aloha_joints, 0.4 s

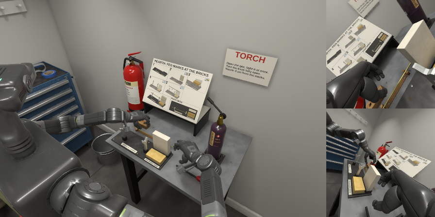R joints 48 74 -59 105 131 -36 -54, 444 -238 151, 13 45 -88, 55 71 44, 47, tips 15 16 125, 23 78 126, 6 78 126, -10 41 66, -21 39 59. L joints 47 30 -57 106 17 -66 37, 542 67 105, 33 1 -94, -86 41 -30, 28, tips 15 -25 124, 24 -68 126, 6 -69 125, -10 -40 66, -22 -39 59. Torso joints 350. Base. Camera -57 -528 867, 64 48 -61, 58 -81 -2
[0.822, 0.517, -0.994, 1.856, 0.297, -1.145, 0.641, 0.29, 0.015, -0.025, 0.124, 0.024, -0.068, 0.126, 0.006, -0.069, 0.125, -0.010, -0.040, 0.066, -0.022, -0.039, 0.059, 0.841, 1.287, -1.026, 1.826, 2.286, -0.636, -0.937, 0.49, 0.015, 0.016, 0.125, 0.023, 0.078, 0.126, 0.006, 0.078, 0.126, -0.010, 0.041, 0.066, -0.021, 0.039, 0.059, 0.350, 0.000, 0.000, 0.000]

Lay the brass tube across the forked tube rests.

[0.770, 0.272, -0.966, 1.673, 0.031, -1.351, 0.979, 0.29, 0.015, -0.025, 0.124, 0.024, -0.068, 0.126, 0.006, -0.069, 0.125, -0.010, -0.040, 0.066, -0.021, -0.039, 0.060, 0.845, 1.288, -1.027, 1.829, 2.283, -0.636, -0.931, 0.48, 0.015, 0.016, 0.125, 0.023, 0.078, 0.126, 0.006, 0.078, 0.126, -0.010, 0.041, 0.066, -0.021, 0.039, 0.059, 0.349, 0.000, 0.000, 0.000]
